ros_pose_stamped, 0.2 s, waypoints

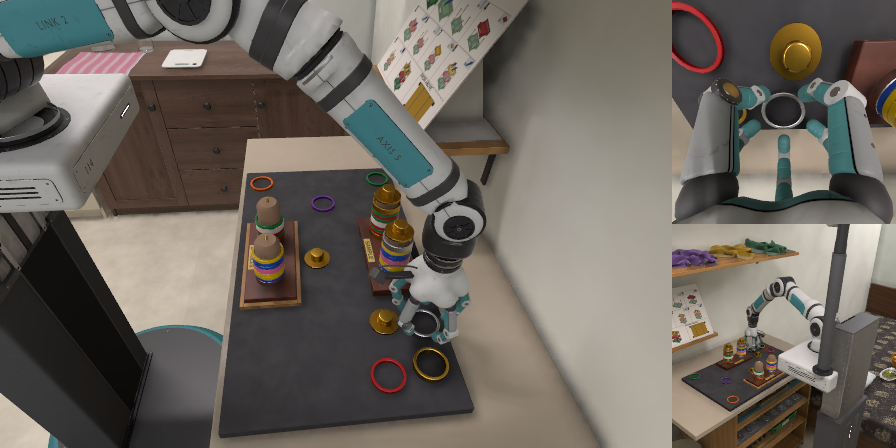R 693 -184 871, 0 0 -100, 83 56 0, 63, tips 0 -39 147, 38 -12 147, 23 32 147, -23 32 147, -39 -12 146. Base. Camera 473 -573 1464, 10 73 -67, 99 -11 3
pose: {position: {x: 0.6932, y: -0.1845, z: 0.8709}, orientation: {x: 0.468, y: 0.884, z: -0.002, w: 0.000}}
gripper: {position: 0.0628}
thumb: {thumb_x: 0.0000, thumb_y: -0.0394, thumb_z: 0.1468}
index: {index_x: 0.0378, index_y: -0.0121, index_z: 0.1468}
middle: {middle_x: 0.0231, middle_y: 0.0321, middle_z: 0.1465}
ring: {ring_x: -0.0230, ring_y: 0.0319, ring_z: 0.1466}
little: {little_x: -0.0386, little_y: -0.0123, little_z: 0.1464}
base: {forward: 0.0000, left: 0.0000, turn_left: 0.000}

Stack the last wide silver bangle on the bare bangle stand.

pose: {position: {x: 0.6936, y: -0.1852, z: 0.8588}, orientation: {x: 0.468, y: 0.884, z: -0.001, w: 0.001}}
gripper: {position: 0.0570}
thumb: {thumb_x: 0.0000, thumb_y: -0.0384, thumb_z: 0.1468}
index: {index_x: 0.0358, index_y: -0.0121, index_z: 0.1468}
middle: {middle_x: 0.0221, middle_y: 0.0311, middle_z: 0.1465}
ring: {ring_x: -0.0220, ring_y: 0.0309, ring_z: 0.1466}
little: {little_x: -0.0366, little_y: -0.0123, little_z: 0.1464}
